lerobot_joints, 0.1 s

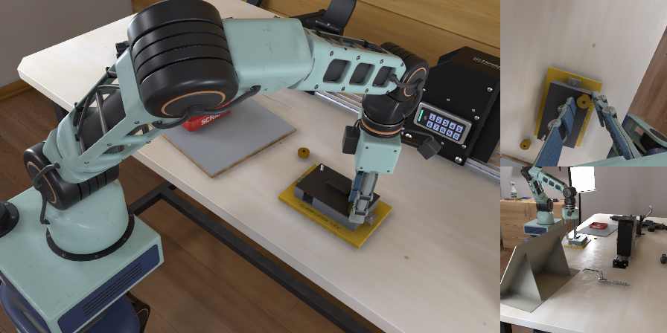R joints 91 40 67 101 -39 67 -134, 381 -327 72, 0 1 -100, -84 -54 -1, 36. Torso joints 383. Base. Camera -205 -543 697, 57 46 -68, 65 -76 4
{"j1.pos": 90.7, "j2.pos": 39.9, "j3.pos": 67.0, "j4.pos": 101.0, "j5.pos": -39.4, "j6.pos": 66.8, "j7.pos": -134.4, "grip.pos": 26, "t1.pos": 382.8, "forward.pos": 0.0, "left.pos": 0.0, "turn_left.pos": 0.0}

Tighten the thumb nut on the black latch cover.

{"j1.pos": 91.1, "j2.pos": 40.5, "j3.pos": 67.9, "j4.pos": 101.1, "j5.pos": -40.4, "j6.pos": 67.2, "j7.pos": -139.4, "grip.pos": 26, "t1.pos": 382.8, "forward.pos": 0.0, "left.pos": 0.0, "turn_left.pos": 0.0}
